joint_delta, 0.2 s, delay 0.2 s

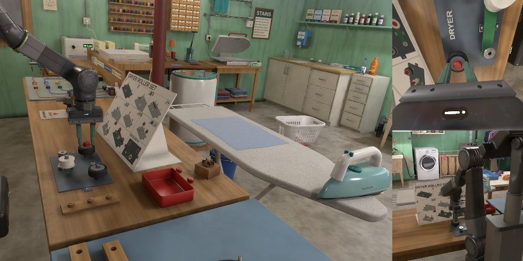R joints -14 19 105 0 56 -75, 428 26 66, 0 0 -100, -100 1 0, 31. Torso joints 382. Base. Camera 243 -1029 501, 49 81 -34, 87 -49 9

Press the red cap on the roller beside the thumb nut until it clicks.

R500489491500521500500 B500500500
